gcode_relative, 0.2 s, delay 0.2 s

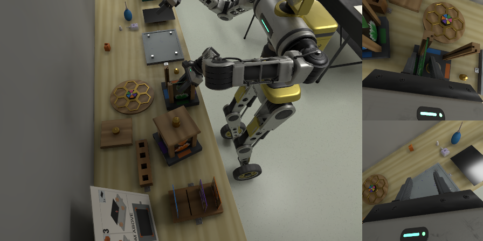R 468 -450 256, 67 -24 -71, -34 -94 0, 54. L 436 -14 129, 64 3 -77, 4 -100 -1, 32. Base. Camera 543 707 972, -8 -53 -84, -99 16 -1

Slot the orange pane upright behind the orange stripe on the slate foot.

T2 G91 G1 X0.1 Y0.0 Z11.8
